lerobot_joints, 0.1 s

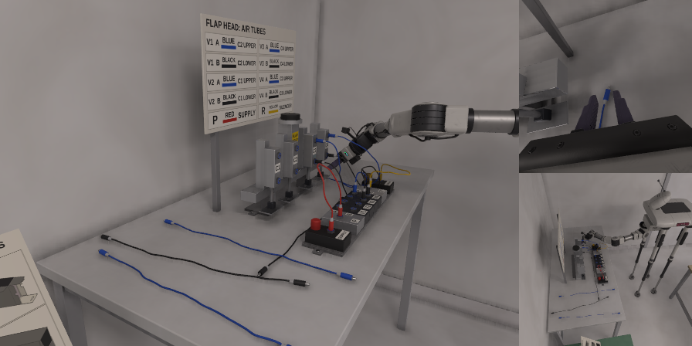R joints -21 91 107 81 133 55 -78, 956 -186 906, 72 -3 -70, -5 -100 0, 28. Torso joints 685. Base. Camera 469 1195 1300, 50 -82 -28, -85 -52 1
{"j1.pos": -21.4, "j2.pos": 90.8, "j3.pos": 106.6, "j4.pos": 81.1, "j5.pos": 133.5, "j6.pos": 54.7, "j7.pos": -78.1, "grip.pos": 26, "t1.pos": 684.6, "forward.pos": 0.0, "left.pos": 0.0, "turn_left.pos": 0.0}

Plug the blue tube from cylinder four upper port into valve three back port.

{"j1.pos": -20.0, "j2.pos": 89.5, "j3.pos": 107.0, "j4.pos": 77.3, "j5.pos": 133.4, "j6.pos": 53.0, "j7.pos": -76.6, "grip.pos": 26, "t1.pos": 684.6, "forward.pos": 0.0, "left.pos": 0.0, "turn_left.pos": 0.0}
